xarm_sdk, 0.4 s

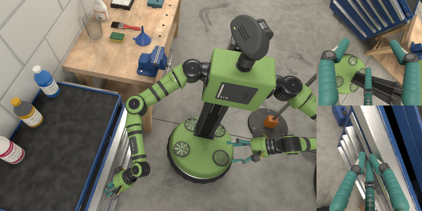R 623 -485 909, 43 -63 -65, 9 -68 73, 17. L 352 28 1068, 7 -82 -57, -22 -57 79, 83. Camera 753 -216 2014, -50 -11 -86, -23 97 1
right.set_servo_cartesian([623.0, -485.2, 909.0, 131.6, -13.4, 22.6])
right.set_gripper_position(145)
left.set_servo_cartesian([351.9, 28.5, 1068.0, 126.0, -12.8, -4.2])
left.set_gripper_position(688)

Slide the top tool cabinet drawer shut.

right.set_servo_cartesian([621.0, -513.9, 908.0, 131.6, -13.3, 22.3])
left.set_servo_cartesian([352.1, 27.8, 1068.0, 126.0, -12.8, -4.2])
